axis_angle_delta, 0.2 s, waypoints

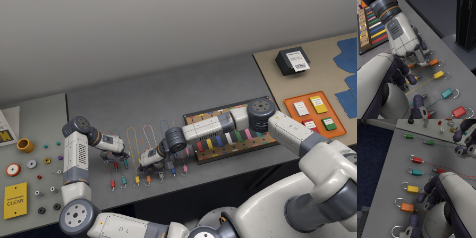R 409 263 839, -32 13 -94, 44 90 -3, 12, tips 17 28 106, 17 66 108, 6 43 74, -10 40 66, -21 39 60. L 491 368 905, -30 11 -95, 25 97 3, 10, tips 17 -29 106, 17 -65 108, 7 -43 74, -10 -40 66, -21 -39 59. Base. Camera 87 291 1936, 41 -19 -89, -41 -91 0

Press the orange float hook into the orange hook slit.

right position: -0.1 0.9 -1.4; rotation: -0.05 0.03 -1.00 9.2; thumb: -0.1 0.0 0.0; index: 0.0 0.0 0.0; middle: 0.0 0.0 0.0; ring: 0.0 0.0 0.0; little: 0.0 0.0 0.0
left position: 0.0 0.0 0.0; gripper: 1.0; thumb: 0.0 0.0 0.0; index: 0.0 0.1 0.0; middle: 0.0 0.0 0.0; little: 0.0 0.0 0.0
base: 0.0 0.0 0.0
